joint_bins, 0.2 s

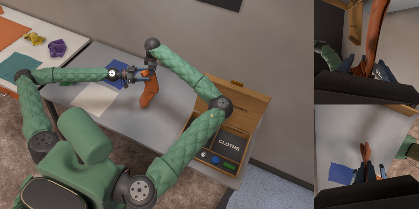R joints 101 23 -86 93 -80 97 -46, 781 40 1132, 0 0 -100, -89 -46 0, 6. L joints 83 56 -86 119 139 0 126, 769 63 1122, 46 -89 0, 89 46 -1, 70. Torso joints 624. Base. Camera -274 -430 2258, 59 23 -78, 41 -91 4

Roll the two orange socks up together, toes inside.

128 128 128 128 128 128 128 10 128 128 128 128 128 128 128 163 128 128 128 128
